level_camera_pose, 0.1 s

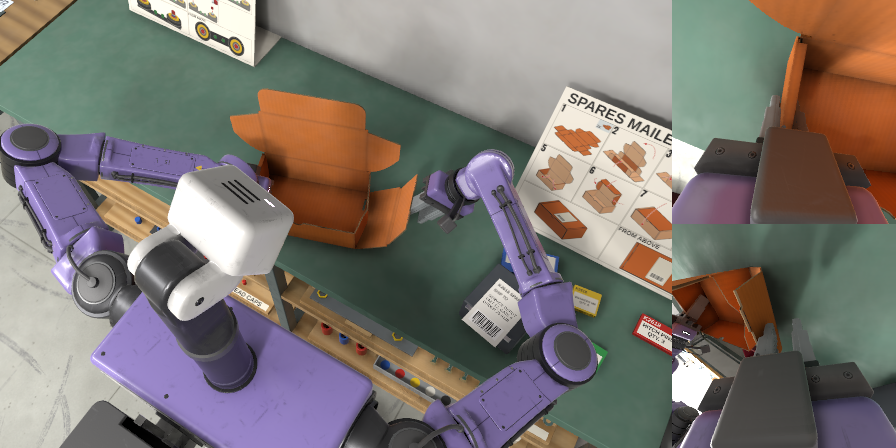R 133 1051 622, -53 84 13, 81 55 -20, 24. L -203 1108 715, 9 89 45, 97 2 -24, 13. Base. Camera 1131, -3 87 49, 100 3 0
R533763405447584513581555480024 L449777429509589545597502476013 B500500500

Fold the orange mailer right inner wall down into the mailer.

R525762408437576515574565482044 L449778429506588547597506477006
